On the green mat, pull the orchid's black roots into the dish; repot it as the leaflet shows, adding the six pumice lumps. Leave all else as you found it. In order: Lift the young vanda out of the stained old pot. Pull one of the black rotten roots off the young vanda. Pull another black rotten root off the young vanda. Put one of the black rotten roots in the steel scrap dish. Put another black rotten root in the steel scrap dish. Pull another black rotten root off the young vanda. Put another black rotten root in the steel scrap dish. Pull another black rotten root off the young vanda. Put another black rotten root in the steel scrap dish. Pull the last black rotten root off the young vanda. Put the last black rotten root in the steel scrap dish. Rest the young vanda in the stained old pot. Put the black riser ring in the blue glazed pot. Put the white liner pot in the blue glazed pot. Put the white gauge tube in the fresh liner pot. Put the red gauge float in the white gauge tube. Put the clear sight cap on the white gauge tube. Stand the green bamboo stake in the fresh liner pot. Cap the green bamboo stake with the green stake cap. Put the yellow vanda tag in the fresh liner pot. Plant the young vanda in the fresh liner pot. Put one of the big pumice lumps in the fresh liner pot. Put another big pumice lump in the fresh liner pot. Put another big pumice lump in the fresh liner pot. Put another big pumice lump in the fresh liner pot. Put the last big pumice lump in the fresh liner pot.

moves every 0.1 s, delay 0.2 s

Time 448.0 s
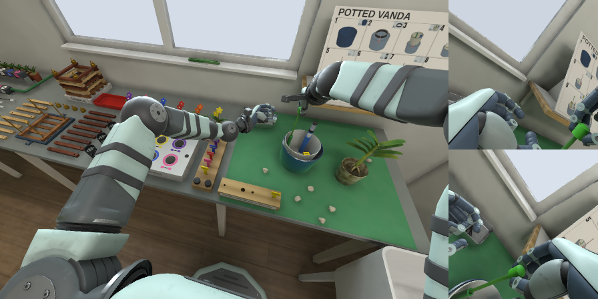C551 R567599372508599509525489596000t512533602i519552607m505538601r491537547e566526278 L550608379600504498498496400013t514479591i514442592m505463562r492466555e459563322 E515551

Rt503519491i495483493m499497499
R500501497t501506498i499495498m500499499
R500500497498500500500t500499500i501500500m500501500
R500500498i501500500
Rt500499500m501502500
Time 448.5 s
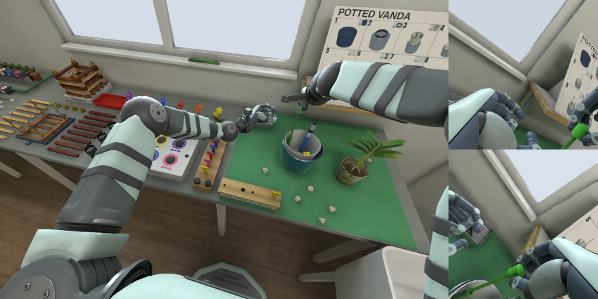C551 R567598372508599508525490596001t513532603i521553607m505538601r491537547e566526277 L550608379600504498498496400013t514479591i514442592m505463562r492466555e459563322 E515551

Rt500499500i500500499m501502500
R500498498t500497500i500502499m501505500
R500490498t499492501i499506499m502511502r500499503
R500482498t500488501i499508498m501518503r500499504
R499479498t500489501i498506499m500517503r500499504
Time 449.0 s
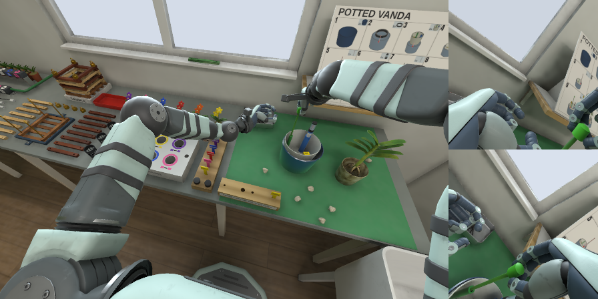C551 R567598371508599507525491596006t513529603i522555606m506541601r491537547e566525277 L550608379600504498498496400013t514479591i514442592m505463562r492466555e459563322 E515551

R499480499t500494501i499502500m499511503r500499504
R500488499m498505502r500499504
R500496499m499502501r500499504
Rr500499503
hold
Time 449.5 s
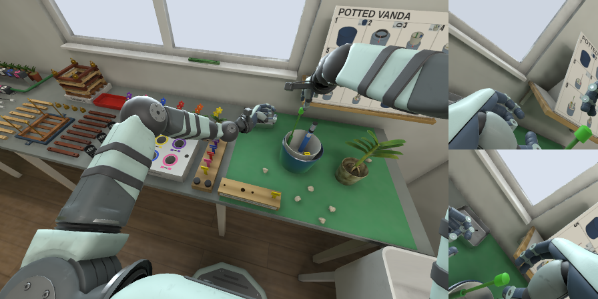C551 R567590371508599507525491596030t512518604i520561605m506560605r492535553e565523275 L550608379600504498498496400013t514479591i514442592m505463562r492466555e459563322 E515551

hold
hold
R500499494500505501500t500503500i500497500m500497500
R501499487499510503500t501506499i500497499m500497499
R501499472498513504500t502524493i499488497m499489496r500500498
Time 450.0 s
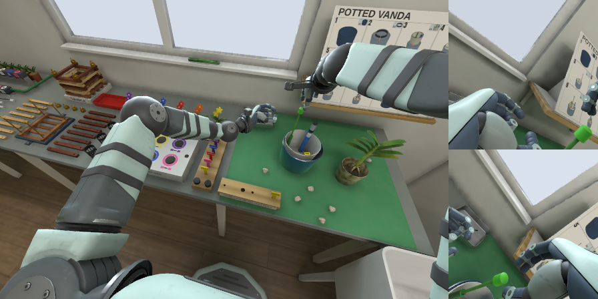C551 R567590370508599507528491596029t512519605i520560605m506560605r492534556e564522275 L550608379600504498498496400013t514479591i514442592m505463562r492466555e459563322 E515551

R502502459497515504500t500502500i500498500m500498500r501500500
R503513457498515503500t501511497i499494499m500494499r500500499
R502526463498512503500t499489503i500504501m500504502r500500501
R501539479498508502500
R501547493499505501500i501504501e505520520
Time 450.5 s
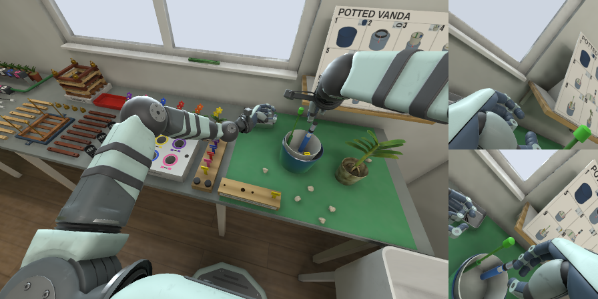C551 R568596352502600502551498586009t513531602i519553604m505553604r492534555e567516268 L550607379600504498498496400013t514479591i514442592m505463562r492466555e459563323 E515551

R500550499499503501500t500496501e504525525
R500547500e502525524
R500539499500501500500e500522520
R500529498
R499515498
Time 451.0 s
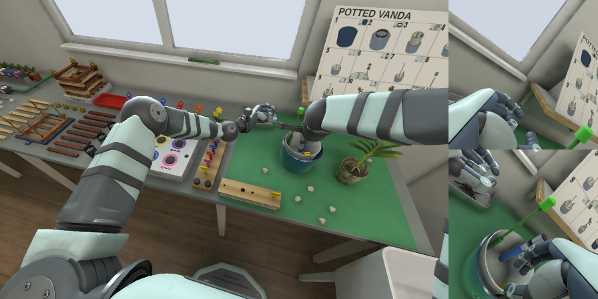C551 R568621350500600500556500583022t513522605i520557605m505557605r492534555e568527278 L550608379600504498498496400013t514479591i514442592m505463562r492466555e459563322 E515551

hold
R500500499
hold
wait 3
R500498499
hold
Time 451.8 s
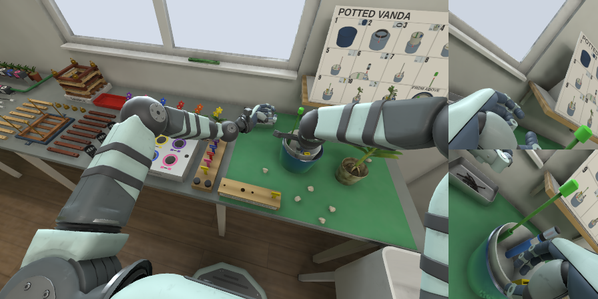C551 R568625350500600500556500583022t513522605i520557605m505557605r492534555e568530280 L550608379600504498498496400013t514479591i514442592m505463562r492466555e459563322 E515551

hold
hold
R499507497
R499513496
R500514498500501500500
R500511499
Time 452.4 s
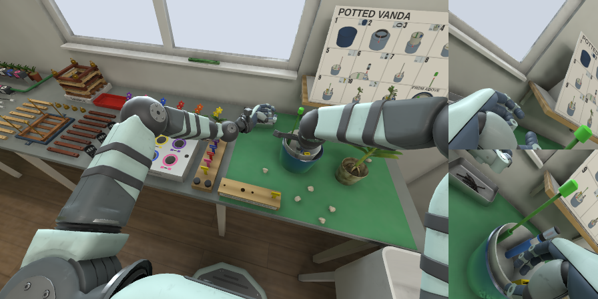C551 R567627350500600500556500583022t513522605i520557605m505557605r492534555e568531281 L550608379600504498498496400013t514479591i514442592m505463562r492466555e459563322 E515551

R500506499500500500500
hold
hold
R500499498
Rt500503500i500499500m500499500
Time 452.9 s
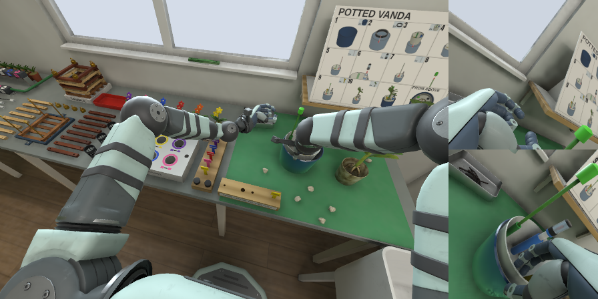C551 R567631350500600500557500582022t513522605i520557605m505557605r492534555e568533282 L550608379600504498498496400013t514479591i514442592m505463562r492466555e459563322 E515551

Rt500506500i500496500m500496500
Rt500506500
Rt500506500i500495500m500496500
Rt500505500i500495500m500496500
Rt500505500i500495500m500496500
Rt500505500i500495500m500495500
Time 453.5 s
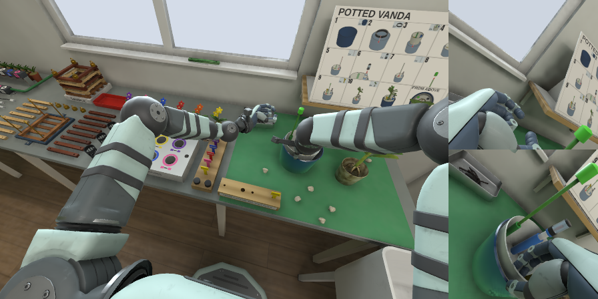C551 R567631350500600500557500582011t513528605i520552605m505552605r492534555e568533282 L550608379600504498498496400013t514479591i514442592m505463562r492466555e459563322 E515551

Rt500505500i500495500m500495500
Rt500505500i500495500m500495500
Rt500503500i500495500m500499500
Rt500506498i499498499m500498499
Rt501514494i498495497m500495497r500500498
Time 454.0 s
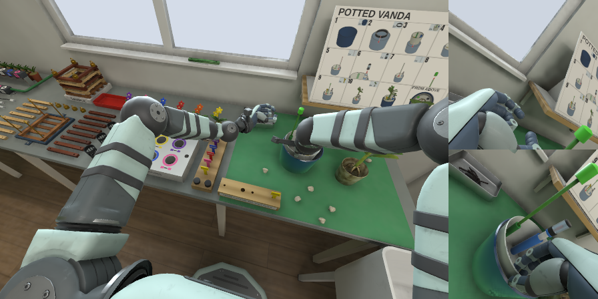C551 R567631350500600500557500582000t513533605i521546606m505547606r492534555e568533282 L550608379600504498498496400013t514479591i514442592m505463562r492466555e459563322 E515551

Rt502521490i497492495m499491495
Ri498491496r500500497
Rt503520491i498490496m499491495
R499499500500503500500r500500498
R498499501500507500500r500500498
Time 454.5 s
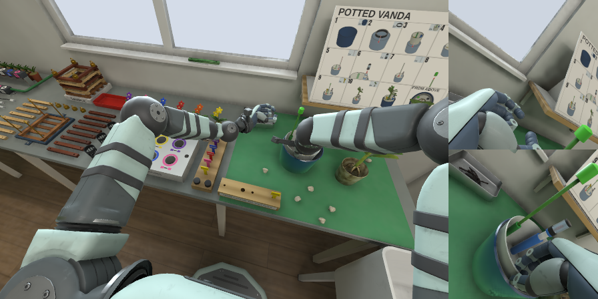C551 R567631350500600500557500582000t512536604i520546605m504546605r492534553e568533282 L550608379600504498498496400013t514479591i514442592m505463562r492466555e459563322 E515551

R498499501500509500500r500500498
R498499501500509500500
R498499501500509500500r500500498
R498500501500509500500
R499500501500509500500
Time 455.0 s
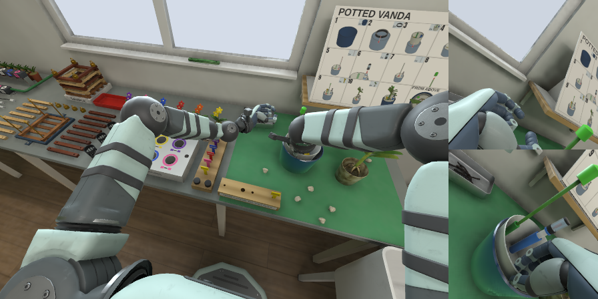C551 R567631351500600500567500574000t512535604i520545605m504546605r492534550e564535284 L550608379600504498498496400013t514479591i514442592m505463562r492466555e459563322 E515551

R499499502500509500500r500501498
R499499502500508500500
R499499501500507500500
hold
Rr500501499
